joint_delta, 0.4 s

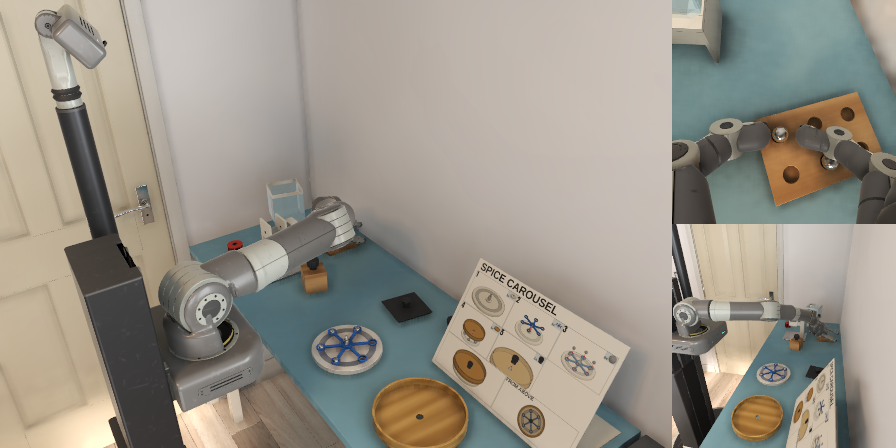R joints -9 88 63 62 109 -32 -84, 690 583 23, 28 58 -76, 94 -33 9, 22, tips 0 -24 158, 30 125 157, 0 21 160, -30 123 158. Torso joints 846. Camera -187 -1024 1073, 44 76 -47, 85 -52 -5

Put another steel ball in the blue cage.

R497509499492497504494488t500505500i500500500m500492500r500502498
